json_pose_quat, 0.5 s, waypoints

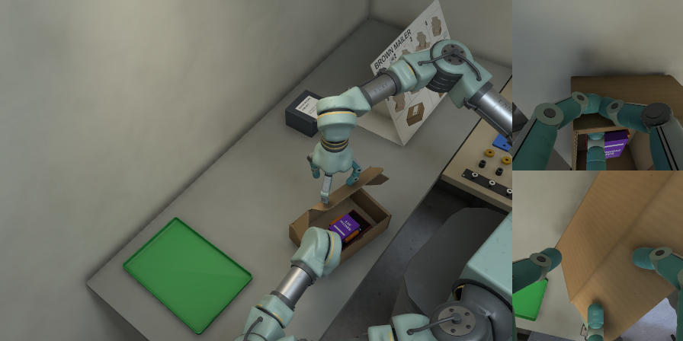R 469 44 249, 0 1 -100, -100 4 0, 75, tips 0 -47 146, 40 23 146, -38 19 146. L 415 138 63, 23 -29 -93, 87 49 7, 4, tips 0 8 144, 7 1 145, -12 -9 146. Base. Camera 19 625 1208, 50 -39 -77, -69 -72 -8
{"right": {"position": [0.469, 0.044, 0.249], "rotation": [0.004, -0.691, 0.722, 0.003], "gripper": 0.075, "thumb": [0.000, -0.047, 0.146], "index": [0.040, 0.023, 0.146], "middle": [-0.038, 0.019, 0.146]}, "left": {"position": [0.415, 0.138, 0.063], "rotation": [0.178, 0.501, 0.844, -0.066], "gripper": 0.004, "thumb": [0.000, 0.008, 0.144], "index": [0.007, 0.001, 0.145], "middle": [-0.012, -0.009, 0.146]}, "base": [0.000, 0.000, 0.000]}

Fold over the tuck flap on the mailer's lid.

{"right": {"position": [0.488, 0.043, 0.209], "rotation": [0.001, -0.693, 0.721, 0.001], "gripper": 0.101, "thumb": [0.000, -0.053, 0.146], "index": [0.051, 0.030, 0.146], "middle": [-0.053, 0.034, 0.146]}, "left": {"position": [0.417, 0.140, 0.060], "rotation": [0.177, 0.500, 0.845, -0.066], "gripper": 0.021, "thumb": [0.000, -0.011, 0.132], "index": [-0.022, 0.013, 0.121], "middle": [0.015, 0.010, 0.124]}}
